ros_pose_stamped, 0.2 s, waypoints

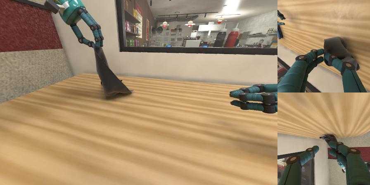R 462 -215 941, 46 78 -42, -86 51 1, 25, tips 0 -21 146, 12 21 147, -12 21 146. L 563 244 1066, 15 -50 -85, 7 87 -49, 0, tips 0 10 146, 12 -6 147, -12 -6 147. Base. Head 10 28. Camera 198 16 1070, 87 15 -47, 17 -98 0
right_pose: {position: {x: 0.4625, y: -0.2146, z: 0.9415}, orientation: {x: -0.413, y: 0.736, z: 0.269, w: 0.465}}
right_gripper: {position: 0.0248}
right_thumb: {thumb_x: 0.0000, thumb_y: -0.0213, thumb_z: 0.1457}
right_index: {index_x: 0.0115, index_y: 0.0206, index_z: 0.1465}
right_middle: {middle_x: -0.0115, middle_y: 0.0206, middle_z: 0.1460}
left_pose: {position: {x: 0.5628, y: 0.2438, z: 1.0655}, orientation: {x: 0.013, y: 0.963, z: -0.257, w: 0.083}}
left_gripper: {position: 0.0000}
left_thumb: {thumb_x: 0.0000, thumb_y: 0.0103, thumb_z: 0.1459}
left_index: {index_x: 0.0115, index_y: -0.0060, index_z: 0.1471}
left_middle: {middle_x: -0.0115, middle_y: -0.0065, middle_z: 0.1471}
base: {forward: 0.0000, left: 0.0000, turn_left: 0.000}
head: {pan: 0.176, tilt: 0.491}

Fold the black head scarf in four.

right_pose: {position: {x: 0.4627, y: -0.2146, z: 0.9411}, orientation: {x: -0.412, y: 0.737, z: 0.268, w: 0.464}}
right_gripper: {position: 0.0249}
right_thumb: {thumb_x: 0.0000, thumb_y: -0.0215, thumb_z: 0.1458}
right_index: {index_x: 0.0115, index_y: 0.0208, index_z: 0.1468}
right_middle: {middle_x: -0.0115, middle_y: 0.0200, middle_z: 0.1461}
left_pose: {position: {x: 0.5540, y: 0.2214, z: 1.0949}, orientation: {x: 0.063, y: 0.951, z: -0.276, w: 0.123}}
left_thumb: {thumb_x: 0.0000, thumb_y: -0.0065, thumb_z: 0.1379}
left_index: {index_x: 0.0115, index_y: 0.0066, index_z: 0.1412}
left_middle: {middle_x: -0.0115, middle_y: 0.0070, middle_z: 0.1412}
base: {forward: -0.0001, left: 0.0000, turn_left: 0.000}
head: {pan: 0.175, tilt: 0.493}
